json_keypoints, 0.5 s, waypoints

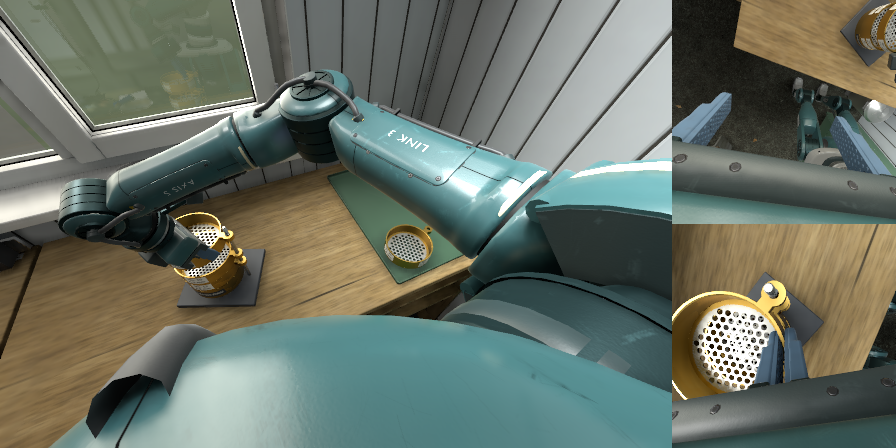R 459 38 974, 14 -34 -93, -92 -39 0, 4. L 355 349 1277, 0 0 -100, 0 -100 0, 110. Base. Head -31 51. Camera 95 -39 1396, 55 -32 -77, -51 -86 0
{"right": {"points": [441.4, 79.2, 1085.2, 469.8, 43.2, 973.7, 447.5, 33.8, 973.7]}, "left": {"points": [354.9, 349.0, 1396.6, 354.9, 284.0, 1276.7, 354.9, 414.0, 1276.6]}, "base": [0.0, 0.0, 0.000], "head": [-0.533, 0.882]}

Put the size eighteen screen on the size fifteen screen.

{"right": {"points": [441.0, 79.0, 1051.2, 468.1, 42.4, 939.7, 449.2, 34.5, 939.6]}, "left": {"points": [354.6, 349.9, 1396.7, 354.6, 284.9, 1276.8, 354.6, 414.9, 1276.7]}, "base": [0.1, 0.0, 0.000], "head": [-0.526, 0.878]}
